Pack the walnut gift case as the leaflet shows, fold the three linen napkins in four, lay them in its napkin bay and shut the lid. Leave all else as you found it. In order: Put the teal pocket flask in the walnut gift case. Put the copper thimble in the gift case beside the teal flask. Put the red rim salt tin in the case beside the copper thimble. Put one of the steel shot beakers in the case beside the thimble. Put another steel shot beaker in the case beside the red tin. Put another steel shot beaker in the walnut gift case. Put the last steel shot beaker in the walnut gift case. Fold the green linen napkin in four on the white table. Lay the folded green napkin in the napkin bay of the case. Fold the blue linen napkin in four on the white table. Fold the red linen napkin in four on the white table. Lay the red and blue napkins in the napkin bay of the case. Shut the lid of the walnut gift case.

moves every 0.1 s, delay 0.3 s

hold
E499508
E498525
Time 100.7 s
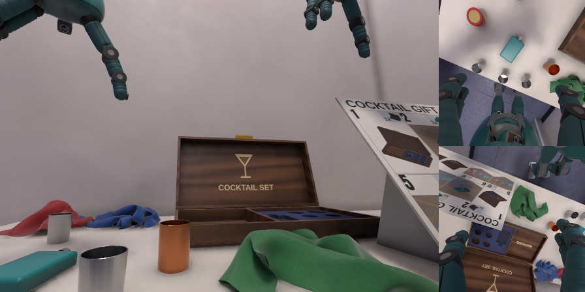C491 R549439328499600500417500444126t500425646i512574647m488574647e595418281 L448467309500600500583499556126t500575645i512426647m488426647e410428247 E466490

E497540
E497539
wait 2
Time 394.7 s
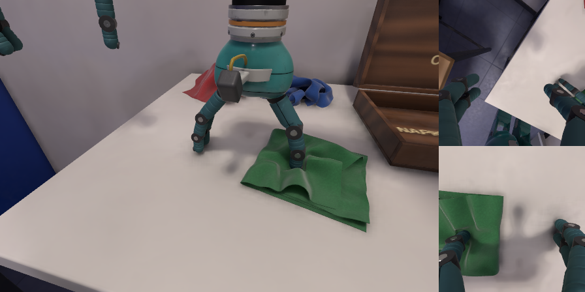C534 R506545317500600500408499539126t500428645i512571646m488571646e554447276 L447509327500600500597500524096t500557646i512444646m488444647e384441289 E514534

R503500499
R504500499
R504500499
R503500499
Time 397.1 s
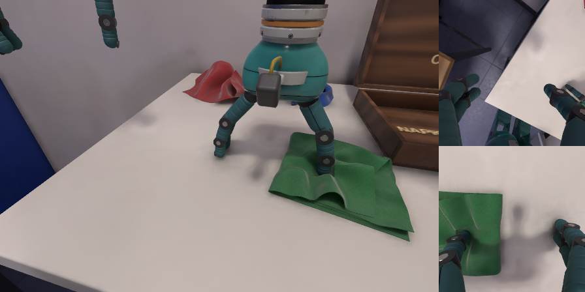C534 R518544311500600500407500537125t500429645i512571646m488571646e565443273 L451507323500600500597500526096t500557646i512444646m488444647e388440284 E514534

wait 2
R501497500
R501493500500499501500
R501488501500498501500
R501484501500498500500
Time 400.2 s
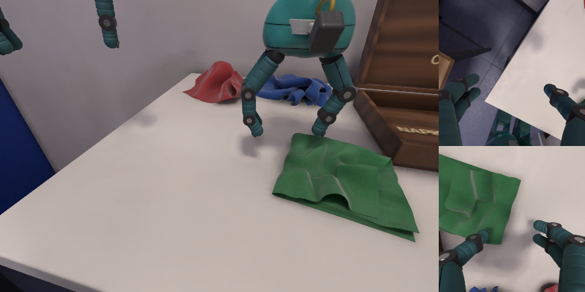C534 R519534317499600500401499512058t500462645i512536646m488536646e567441271 L447509327500600500597500524096t500557646i512444646m488444647e384441289 E514534

R503500502500495500500
R503500502500496500500
R502499502500496500500
R502500502501495500500
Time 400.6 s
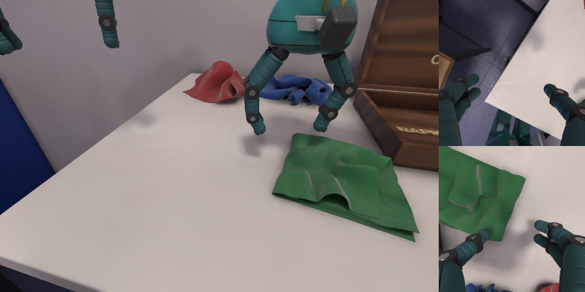C534 R521534318499600500400499505067t500457646i512541646m488541647e568441271 L447509327500600500597500524096t500557646i512444646m488444647e384441289 E514534

R502500502501495500500
R502500502500496500500e499499500
R503501502499496500500
R502501502500495500500
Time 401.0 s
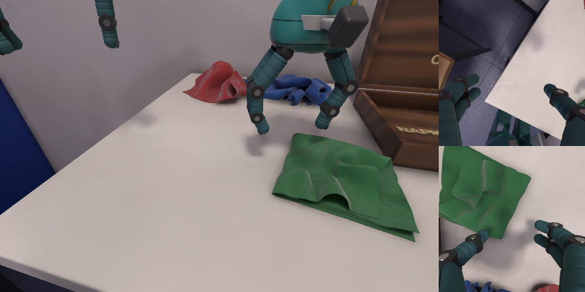C534 R522534319499600500400499498067t500457645i512541646m488541647e569442271 L447509327500600500597500524096t500557646i512444646m488444647e384441289 E514534

R502501502500495500500
R502501502500496500500
R502501502500496501500
R502501502500495501500
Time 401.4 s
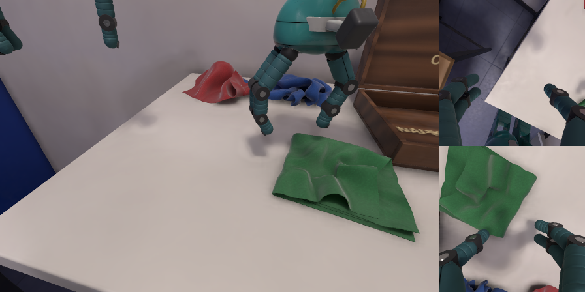C534 R523534319499600500400499491067t500457645i512541646m488541647e569442271 L447509327500600500597500524096t500557646i512444646m488444647e384441289 E514534

R503501502500495500500
R503501502500496500500
R502501503500496500500
R502501502500495500500
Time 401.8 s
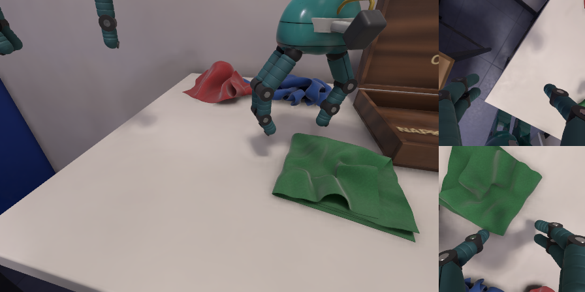C534 R524534320498600500401498484067t500457645i512541646m488541647e570444271 L447509327500600500597500524096t500557646i512444646m488444647e384441289 E514534

R501501502500495500500
R502501502500496500500
R502501502500496500500
R502501502500495500500
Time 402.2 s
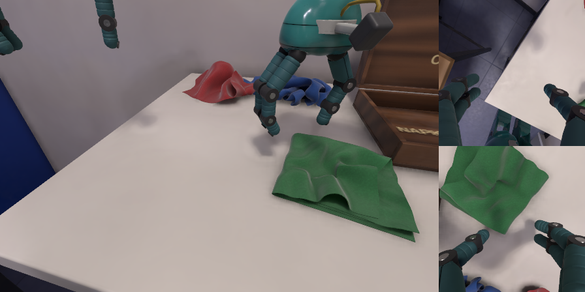C534 R525535321498600500403498478067t500457645i512541646m488541647e571445271 L447509327500600500597500524096t500557646i512444646m488444647e384441289 E514534

R502501502500495500500
R502501502500496500500
R502501502500497500500
hold
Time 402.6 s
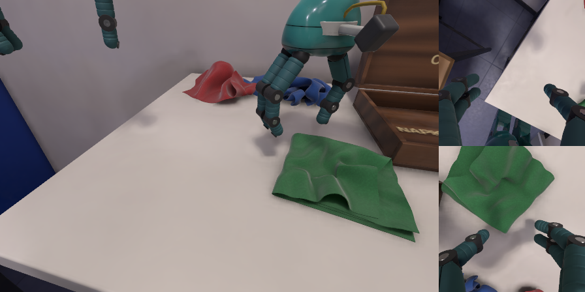C534 R526535322498600500404498471067t500457645i512541646m488541647e571446272 L447509327500600500597500524096t500557646i512444646m488444647e384441289 E514534

hold
hold
R500503499
R500506499
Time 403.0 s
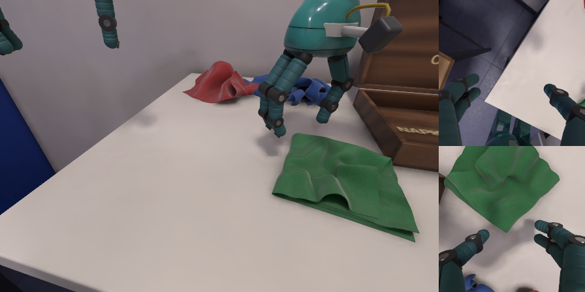C534 R526535323498600499405498468067t500457645i512541646m488541647e572447272 L447509327500600500597500524096t500557646i512444646m488444647e384441289 E514534

R500511499e499503501
R501513499e498504502
R501514499e499507502
R501514499e500508501
R500512499e500506501
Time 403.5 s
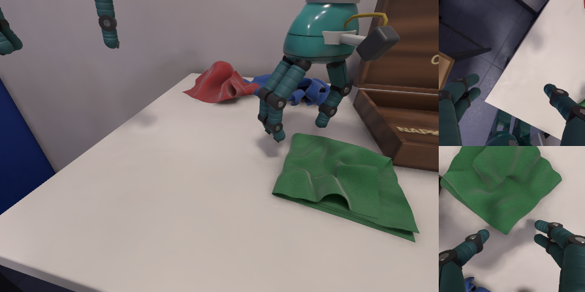C534 R526539322498600499405498468067t500457645i512541646m488541647e571448272 L447509327500600500597500524096t500557646i512444646m488444647e384441289 E514534

R500508499e500504501
R500505499e500502500
hold
hold
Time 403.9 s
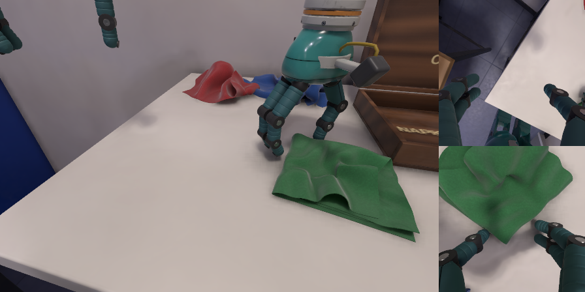C534 R530543319498600499406498466067t500457645i512541646m488541647e576450272 L451508323500600500597500526096t500557646i512444646m488444647e388440284 E514534

hold
hold
hold
Rt500505500i500495500m500495500
